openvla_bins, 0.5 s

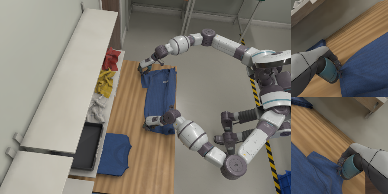R -10 -201 1841, -9 58 81, -99 4 -14, 0, tips 23 51 151, 30 71 154, 6 70 153. L 38 218 1556, -9 58 81, 99 13 2, 1, tips 23 -50 151, 30 -70 153, 6 -72 154. Base. Camera 2194, 7 -58 -81

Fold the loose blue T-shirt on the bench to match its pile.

141 103 91 126 120 135 0 128 130 128 128 128 128 128 127 128 134 113 106 129 121 133 0 128 128 128 128 128 128 128 128 128 128 128 128
